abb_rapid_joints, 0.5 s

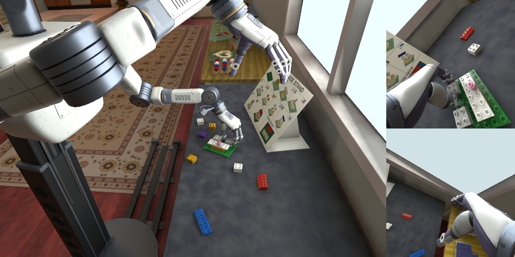R joints 109 3 -84 71 -109 88 -113, 620 76 491, 0 0 -100, 100 0 0, 96, tips 15 -12 123, 21 106 124, 4 106 125, -13 107 122, -28 104 102. L joints -1 32 6 92 47 -59 -21, 504 396 31, 1 -3 -100, -97 24 -2, 25, tips 15 -26 124, 24 -66 126, 7 -67 125, -10 -43 56, -22 -42 51. Torso joints 760. Base. Camera 663 -511 734, -28 77 -57, 95 31 -6
T_ROB_R: MoveAbsJ [108.7,3.4,-84.1,70.9,-108.7,88.4,-113.2], vmax, fine, tool0;
T_ROB_R: g_MoveTo 96.0;
T_ROB_R: Set_thumb [14.9,-12.0,123.1];
T_ROB_R: Set_index [21.1,105.6,124.2];
T_ROB_R: Set_middle [3.9,106.3,125.3];
T_ROB_R: Set_ring [-12.6,106.7,121.6];
T_ROB_R: Set_little [-28.1,104.4,102.2];
T_ROB_L: MoveAbsJ [-0.7,32.3,6.3,92.3,46.6,-59.2,-20.8], vmax, fine, tool0;
T_ROB_L: g_MoveTo 25.5;
T_ROB_L: Set_thumb [15.0,-25.8,124.0];
T_ROB_L: Set_index [23.9,-66.0,125.6];
T_ROB_L: Set_middle [7.1,-66.6,125.0];
T_ROB_L: Set_ring [-10.0,-43.0,55.6];
T_ROB_L: Set_little [-21.9,-41.7,50.8];
Set_torso [760.2];
Set_base [0.0,0.0,0.0];

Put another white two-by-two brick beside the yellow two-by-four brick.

T_ROB_R: MoveAbsJ [108.6,3.1,-84.1,70.3,-108.8,88.3,-113.5], vmax, fine, tool0;
T_ROB_L: MoveAbsJ [-0.5,31.8,5.7,90.3,46.6,-57.7,-21.9], vmax, fine, tool0;
T_ROB_L: g_MoveTo 10.9;
T_ROB_L: Set_thumb [18.1,-56.9,111.5];
T_ROB_L: Set_index [21.4,-48.5,120.0];
T_ROB_L: Set_middle [5.6,-51.7,118.3];
T_ROB_L: Set_ring [-10.2,-43.3,55.4];
T_ROB_L: Set_little [-21.5,-41.7,50.7];
Set_base [0.1,-0.2,0.0];
